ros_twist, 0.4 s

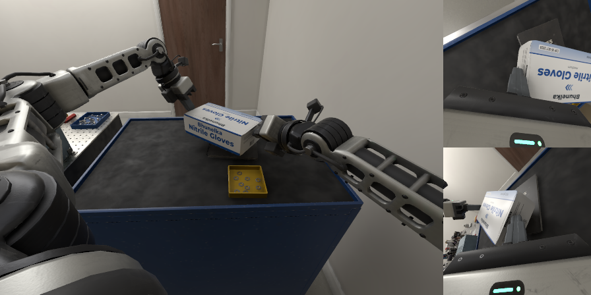R 499 291 1050, 35 83 -43, 62 -55 -56, 0. L 470 526 1050, 43 -17 -89, 0 -98 19, 0. Camera 105 60 1312, 60 56 -57, 68 -73 0

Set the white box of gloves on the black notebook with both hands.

right_twist: {linear: {x: 0.095, y: -0.008, z: -0.051}, angular: {x: 0.04, y: 0.00, z: -0.06}}
right_gripper: {position: 0.000}
left_twist: {linear: {x: 0.117, y: -0.008, z: -0.052}, angular: {x: -0.01, y: -0.01, z: -0.10}}
left_gripper: {position: 0.000}
